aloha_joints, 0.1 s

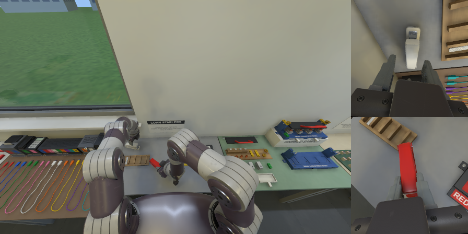R joints -42 26 61 95 -7 -42 0, 348 92 113, 43 49 -76, 75 -66 0, 28. L joints 9 51 40 48 -22 35 -104, 563 318 102, 10 24 -97, -92 39 0, 52. Torso joints 796. Base. Camera 25 -1 895, 71 -2 -70, -3 -100 0
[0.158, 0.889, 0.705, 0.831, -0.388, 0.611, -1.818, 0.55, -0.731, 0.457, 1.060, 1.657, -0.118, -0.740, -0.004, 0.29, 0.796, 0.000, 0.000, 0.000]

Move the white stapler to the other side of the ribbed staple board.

[0.158, 0.888, 0.706, 0.832, -0.390, 0.609, -1.816, 0.55, -0.799, 0.418, 1.097, 1.720, 0.313, -0.784, 0.045, 0.00, 0.796, 0.000, 0.000, 0.000]
